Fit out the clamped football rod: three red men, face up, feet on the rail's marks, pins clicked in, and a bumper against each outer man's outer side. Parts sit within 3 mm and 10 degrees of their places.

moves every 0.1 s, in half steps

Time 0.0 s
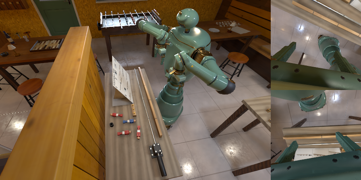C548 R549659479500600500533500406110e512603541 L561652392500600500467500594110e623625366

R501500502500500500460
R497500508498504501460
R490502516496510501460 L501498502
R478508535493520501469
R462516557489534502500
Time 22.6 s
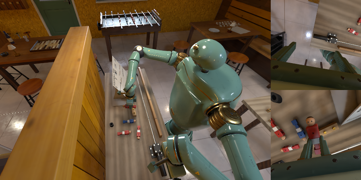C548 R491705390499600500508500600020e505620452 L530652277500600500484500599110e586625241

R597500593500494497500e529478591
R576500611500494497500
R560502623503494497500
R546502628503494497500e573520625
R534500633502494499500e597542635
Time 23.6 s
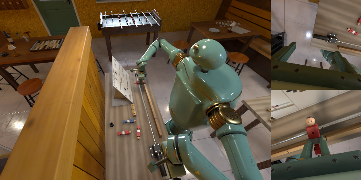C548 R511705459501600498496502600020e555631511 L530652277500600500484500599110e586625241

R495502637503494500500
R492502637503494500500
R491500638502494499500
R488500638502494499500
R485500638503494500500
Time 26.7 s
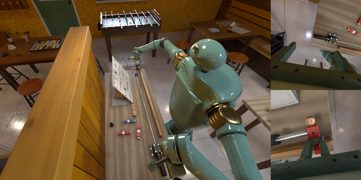C548 R504721530502600500484501599020e565635513 L530652277500600500484500599110e586625241

R502500490
hold
hold
hold
R502498496
R504498486
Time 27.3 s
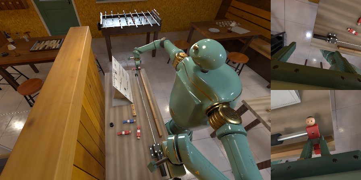C548 R504721529502600500484501599020e566635514 L530652277500600500484500599110e586625241

R506498468
R509500447
R513500427
R516498409
R518498399
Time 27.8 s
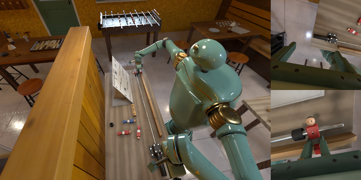C548 R507721510502600500484500599020e571635514 L530652277500600500484500599110e586625241

R518500396
R518500396
R518498396
R517498398499500498500
R518500399
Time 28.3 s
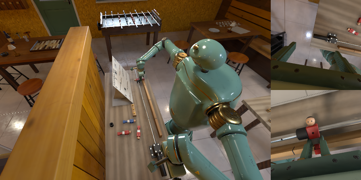C548 R512721481502600500484500599020e568634514 L530652277500600500484500599110e586625241

R518500396500500500500
R518498396
R518498399
R518500399
R518498396
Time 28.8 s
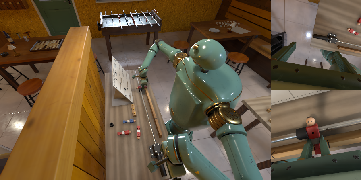C548 R516721452502600500484500599020e552635509 L530652277500600500484500599110e586625241

R518498396500500500500
R517500398
R517498398
R519498398
R519498398
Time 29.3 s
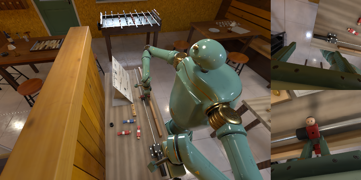C548 R521721423502600501484499599020e527641493 L530652277500600500484500599110e586625241

R517498398500500500500
R517498398
R518498399
R518498399
R516498406
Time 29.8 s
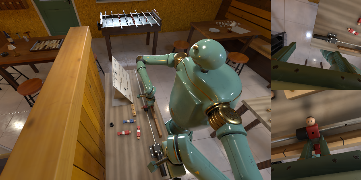C548 R526721395502600501484499599020e510648466 L530652277500600500484500599110e586625241

R514498419
R511498440
R508498464
R504498480
hold
